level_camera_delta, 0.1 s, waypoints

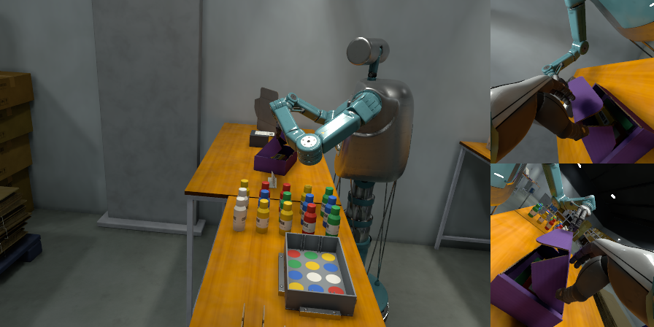R 222 498 1911, -17 91 -37, -33 -41 -85, 60, tips 15 10 124, 20 85 125, 4 84 126. L 198 452 1701, -10 92 39, -42 31 -85, 60, tips 15 -9 124, 21 -84 125, 4 -84 125. Base. Camera 658, 2 34 94, 100 -6 0

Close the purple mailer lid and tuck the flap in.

R501495498519501503498t500500500i501498500m500500499 L524513498499497526499t500500500i500500500m500501500 B500500500
